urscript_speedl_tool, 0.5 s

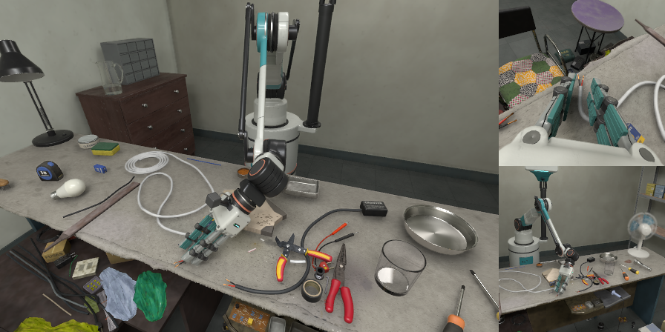R -143 489 409, -72 64 -28, -37 0 93, 29. Camera 521, -1 53 85, 100 1 0

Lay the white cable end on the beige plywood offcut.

speedl(in_tool([0.001, 0.000, -0.001, 0.00, 0.00, 0.00]), a=5)
rq_move(255)
